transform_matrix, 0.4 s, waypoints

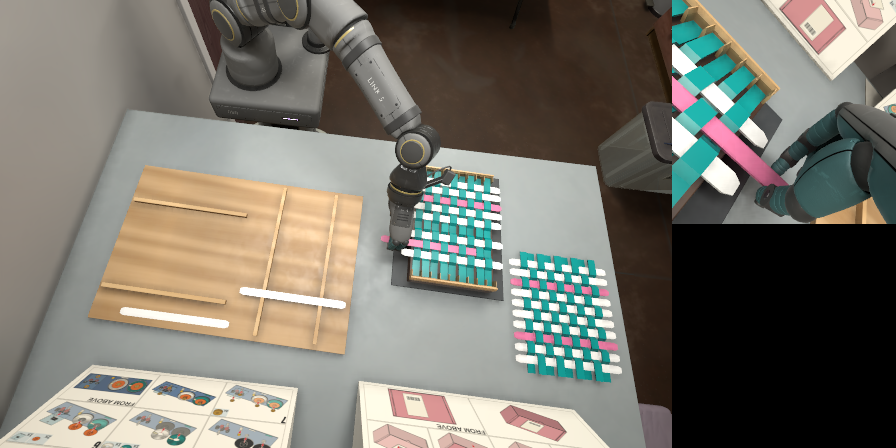R 507 392 39, 0 0 -100, 100 -6 0, 5, tips 12 28 105, 13 53 105, 6 37 61. Base. Camera 717 257 690, -33 1 -94, -10 99 5
matrix: 0.063 0.998 -0.004 0.507 0.998 -0.063 -0.001 0.392 -0.001 -0.004 -1.000 0.039; gripper: 0.005; thumb: 0.012 0.028 0.105; index: 0.013 0.053 0.105; middle: 0.006 0.037 0.061
base: 0.000 0.000 0.000

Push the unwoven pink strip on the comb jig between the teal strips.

matrix: 0.062 0.998 -0.002 0.507 0.998 -0.062 0.002 0.404 0.002 -0.002 -1.000 0.039; gripper: 0.001; thumb: 0.013 0.030 0.104; index: 0.013 0.050 0.104
